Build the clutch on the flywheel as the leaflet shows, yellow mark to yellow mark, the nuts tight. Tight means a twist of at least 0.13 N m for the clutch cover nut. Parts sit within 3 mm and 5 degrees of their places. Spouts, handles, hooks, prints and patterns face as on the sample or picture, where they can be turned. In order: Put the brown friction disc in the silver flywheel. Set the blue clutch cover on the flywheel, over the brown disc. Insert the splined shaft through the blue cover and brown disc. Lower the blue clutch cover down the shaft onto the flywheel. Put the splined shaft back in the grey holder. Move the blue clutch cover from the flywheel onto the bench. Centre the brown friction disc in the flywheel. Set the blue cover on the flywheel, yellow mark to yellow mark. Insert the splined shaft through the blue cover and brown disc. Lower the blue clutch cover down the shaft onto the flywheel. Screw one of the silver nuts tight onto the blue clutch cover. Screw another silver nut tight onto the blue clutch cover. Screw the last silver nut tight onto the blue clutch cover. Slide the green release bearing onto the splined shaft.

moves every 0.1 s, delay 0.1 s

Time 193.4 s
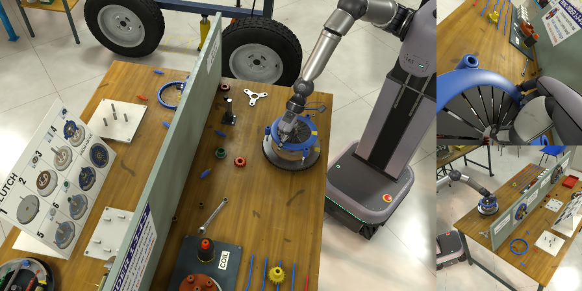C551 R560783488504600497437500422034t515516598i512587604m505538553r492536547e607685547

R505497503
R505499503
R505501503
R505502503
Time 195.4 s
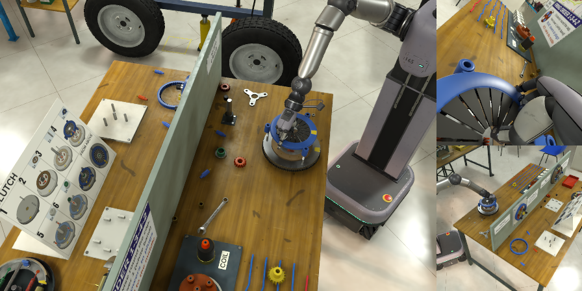C551 R559782488506599490437496423031t514518597i512585605m505538553r492536547e602686555

R506490502
hold
Rt501509494
hold
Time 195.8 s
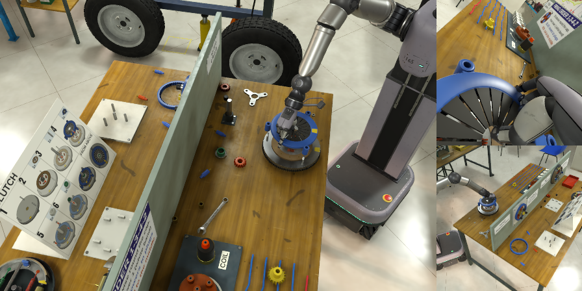C551 R559780488506599490437496423031t514518597i512585605m505538553r492536547e603685554

hold
hold
hold
R506496502
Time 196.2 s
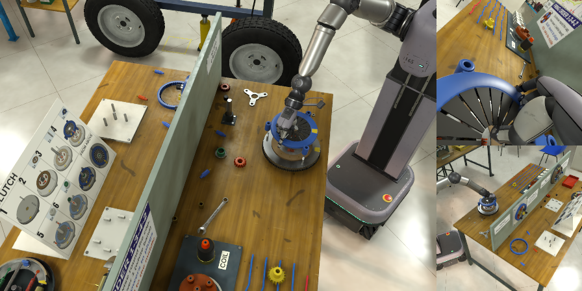C551 R559780488506599490437496423031t515518597i512585605m505538553r492536547e603685554

hold
hold
R506496502
hold
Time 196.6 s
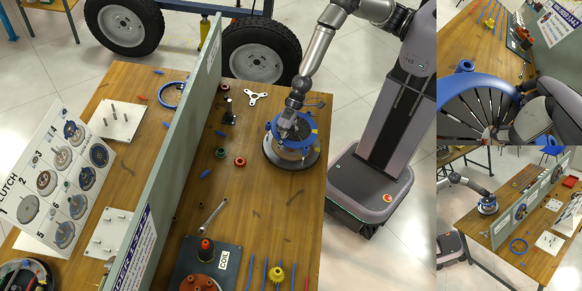C551 R560780488506599490437496423031t515518597i512585605m505538553r492536547e603685554

Rt501509494
hold
hold
R506498501501499499500
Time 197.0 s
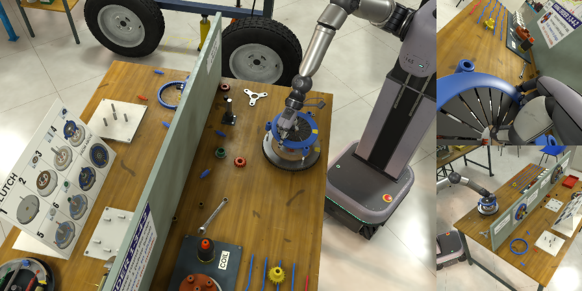C551 R560780488506599490437496423031t516518597i512585605m505538553r492536547e603685554

R507500500501497499500
R507502500
R507502500502498498500
R506502501
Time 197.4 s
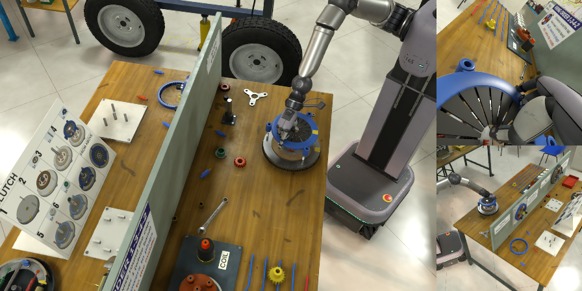C551 R560782488506599490439496421031t516518597i512584605m505538553r492536547e601687555

R506502502
R506502503
R505501503
R505500503
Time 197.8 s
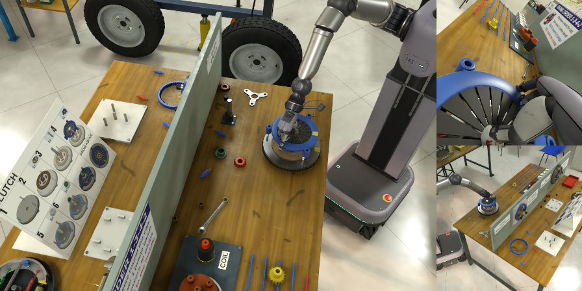C551 R560784488506599490439496421031t516518597i512584605m505538553r492536547e600688555

hold
hold
hold
hold
R505497502502500501500
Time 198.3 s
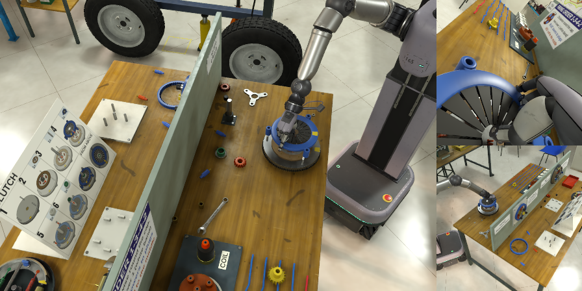C551 R560784487506599490439496421031t516518597i512584605m505538553r492536547e600689556

R505497502503500503500t501508495i501473502
R505498502503499503500
R505499502503499502500
hold
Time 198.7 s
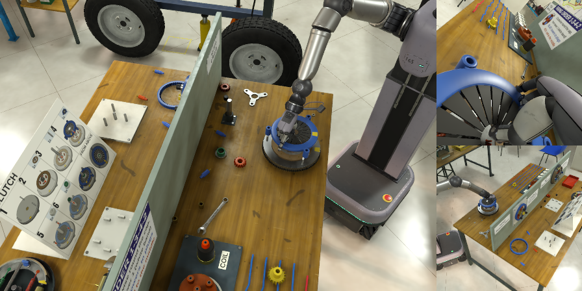C551 R560784487502600491439494421030t518518597i511583605m505538553r492536547e598690558

hold
hold
R505499502
Rt498508495
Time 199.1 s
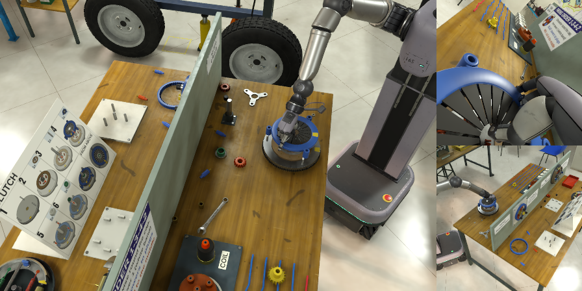C551 R560784487501600491439494421030t518518596i511583605m505538553r492536547e598691558

hold
R505498502
R505496502
R505494502502499498500
R505492502502498498500
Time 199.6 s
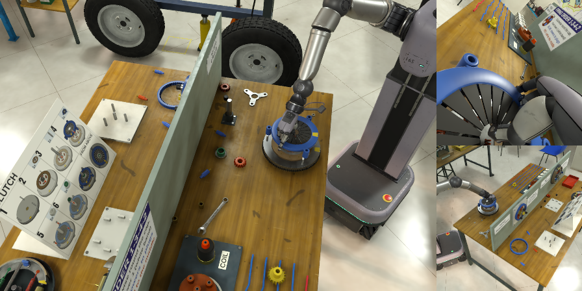C551 R560784488502600491439494421030t518518596i511582605m505538553r492536547e598690558

R505492502t497508496i502476503
hold
hold
hold
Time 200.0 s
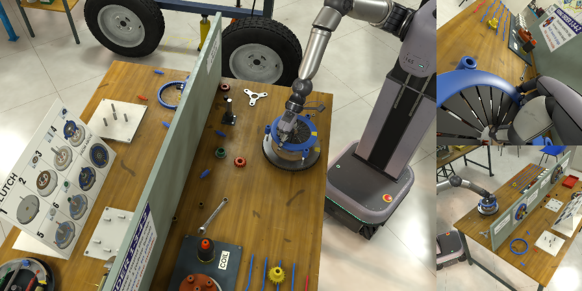C551 R559783488502600491440494420032t516517597i511585605m505538553r492536547e599689558

hold
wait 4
R507497503
hold
hold
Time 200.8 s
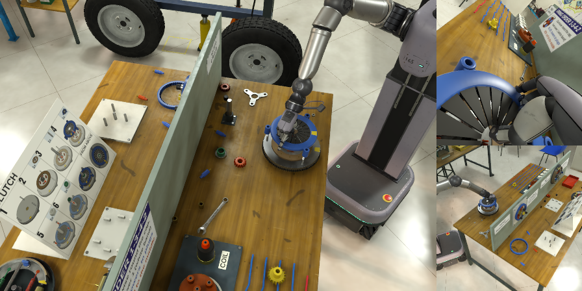C551 R559783488502600491440494420032t516517597i512585605m505538553r492536547e599689558

hold
hold
R507496502500500497500
R506496502499500495500
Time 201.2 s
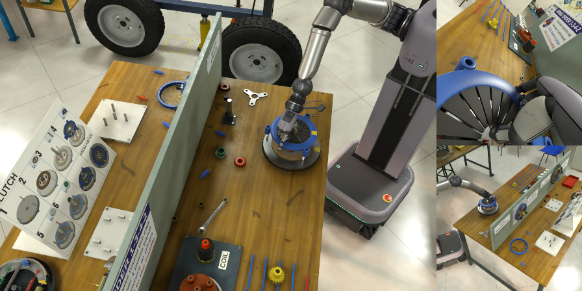C551 R559783488502600490440494420032t516517597i512585605m505538553r492536547e599689558

hold
R506498502
R506499502
R507500502
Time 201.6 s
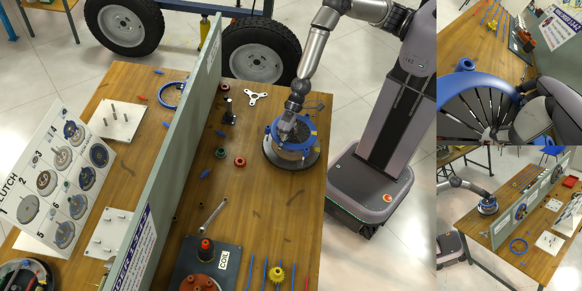C551 R560784488505599489440494420032t515517597i512585605m505538553r492536547e598690559

hold
R506498502
hold
hold
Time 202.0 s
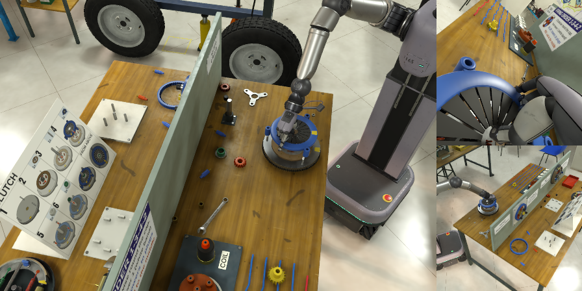C551 R560784488505599489440494420032t515517597i512585605m505538553r492536547e598691559

R505497501502501499500t501510494
R504497501502502499500
hold
R505498501
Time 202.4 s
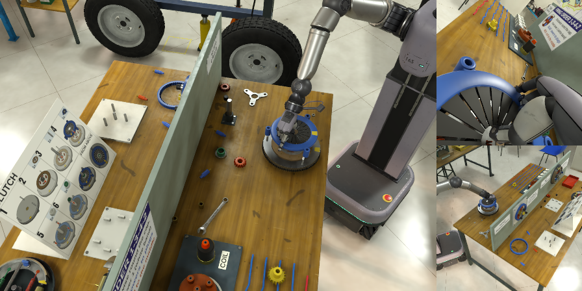C551 R560784487504599489439494421032t516517597i512585605m505538553r492536547e598691559

hold
hold
hold
R505498502501500499500
R505498502500499499500
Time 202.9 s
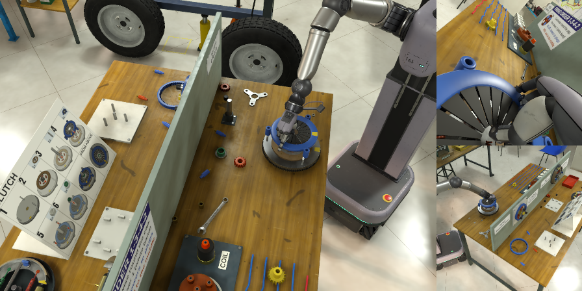C551 R560784487504599489438494421032t516517597i512585605m505538553r492536547e598691559

R505499502
R505500502
hold
R505500502t499508496
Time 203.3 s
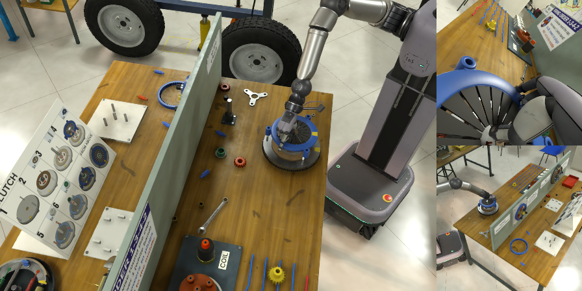C551 R560784487504599488439493421031t517518597i512585605m505538553r492536547e596692561

hold
hold
hold
R502500501
hold
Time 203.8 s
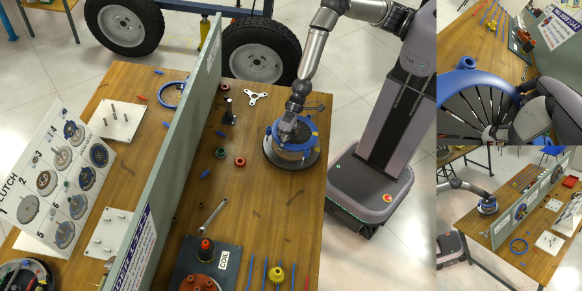C551 R560784487504599488439493421031t517518597i512585605m505538553r492536547e597692560

R501500500
hold
hold
hold
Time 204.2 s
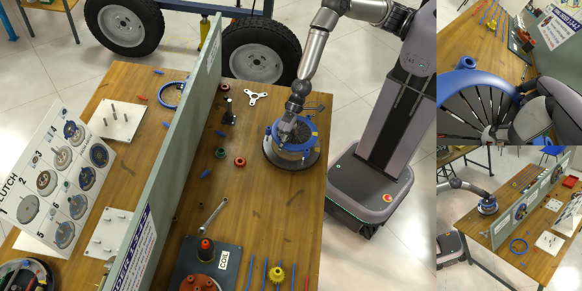C551 R560784487504599488439493421031t517518597i512585605m505538553r492536547e597692560

hold
R503505500499500501500t499506499i500487503
Rt499500500i500499500
R503505501500500500500t500498500i500501500
Rt500497499i500501500
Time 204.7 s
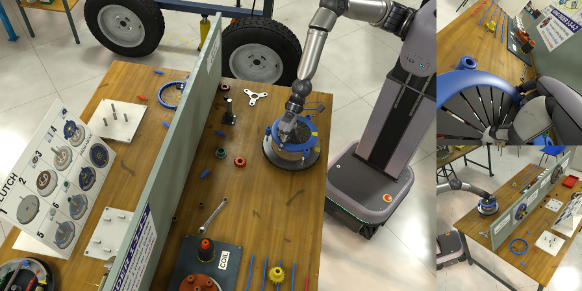C551 R560784487503599486439491421033t517517598i511588604m505538553r492536547e595694563

Rt500496499i500501500
Rt499493497i501500500m500500502r500499502
Rt497485499i501500500m500497504r500499504
Rt497483505i501500500m500500506r500498505
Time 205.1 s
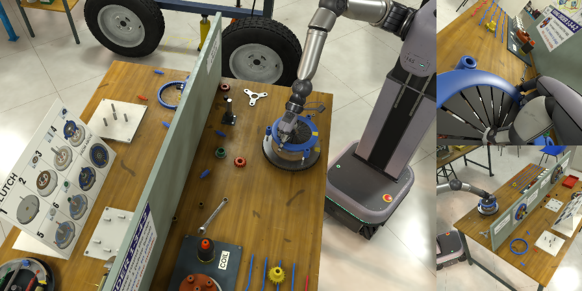C551 R560785487503599487439491421042t516508596i512589604m505537554r492535549e595694562

Rt497481507i501500500m500500507r500499505
Rt498487506m500500507r500499504
R501501501i501501500m500502508r500500503
R501499501t499499501m500501507
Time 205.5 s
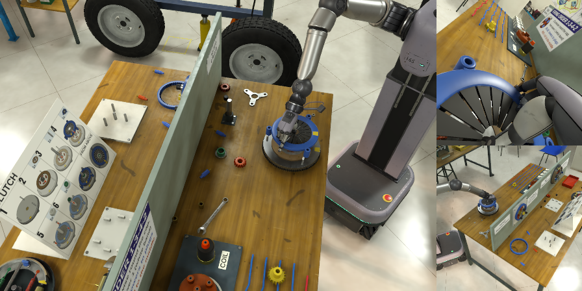C551 R560785487503599487439491421060t513489603i513588604m505535561r492534554e595694562

R501497501m500502506
R501497500
R501495499m500501503
R502494499m500501503
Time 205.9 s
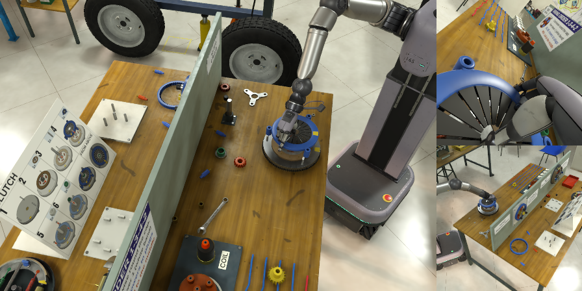C551 R560784487504599487439492421061t513490603i513589604m505537567r492534555e596692561

R502490500m500500498
R502487500m500499495
R501480500i499500500
R502474500m500499497
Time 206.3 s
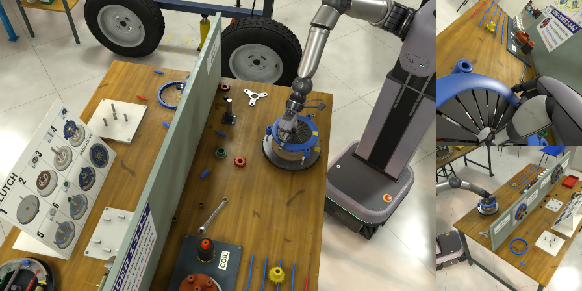C551 R560781487504599487439492421061t513490603i513589604m505537565r492534555e598688560

R501465500
R501462500
R501470500
R501482501
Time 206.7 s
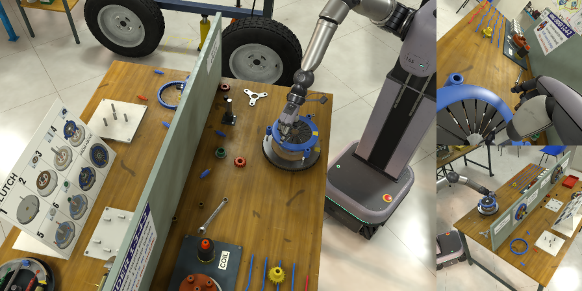C551 R560770487504599487439492421060t513490603i512589604m505536563r492534555e607679554

hold
hold
R501499500
hold
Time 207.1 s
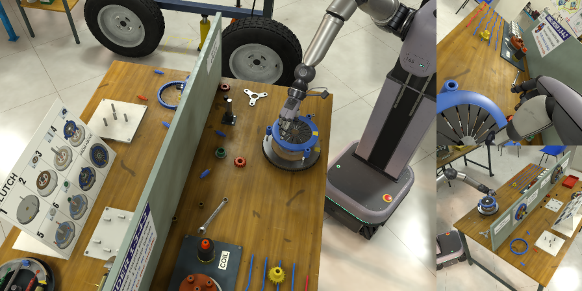C551 R560768488504599487439492421060t513490603i512589604m505536563r492534555e608677554

hold
hold
R500498499
R498497498
R497496497
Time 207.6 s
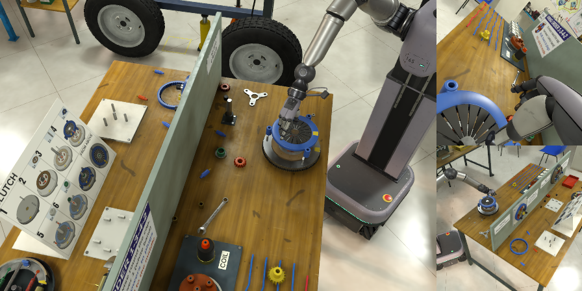C551 R560768487504599487439492421060t513490603i512589604m505536563r492534555e609677553

hold
hold
hold
hold
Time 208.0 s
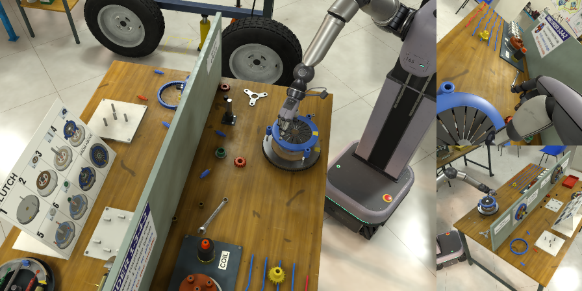C551 R559768487504599487439492421060t513490603i512589604m505536563r492534555e609677552

hold
Ri502500500m500500505
Ri504500501m499507523
Ri506500500m499528538
Ri506500500m500547535
Rm501542520
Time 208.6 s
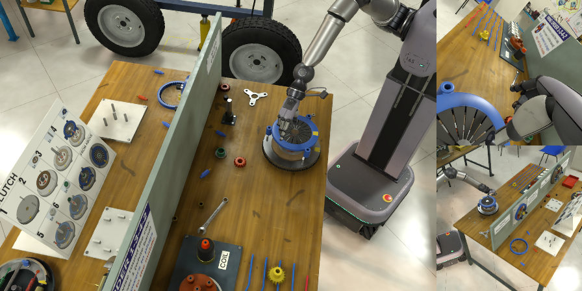C551 R559768487504599487439492421066t513490603i517587605m504550594r492534555e609677552

Rm501529505
Rm501514500
hold
R496499504500501500500t500505501i500496500m500494499
